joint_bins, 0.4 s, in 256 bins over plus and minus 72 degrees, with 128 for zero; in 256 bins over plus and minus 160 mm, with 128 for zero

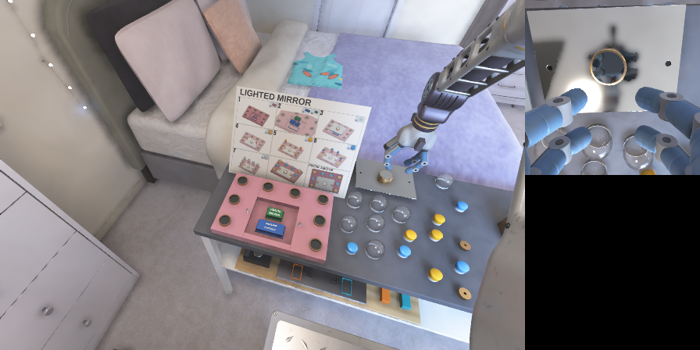R joints 6 50 90 0 40 84, 861 -62 117, 0 0 -100, 0 -100 0, 39, tips 19 -28 147, 18 27 147, -18 27 147, -18 -27 147. Torso joints 485. Base. Camera 247 211 672, 62 18 -76, 28 -96 0

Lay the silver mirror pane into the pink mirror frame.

127 138 118 128 128 129 87 128 128 128 128 128 128 128 128 128 128 128 128 128 128 128 128
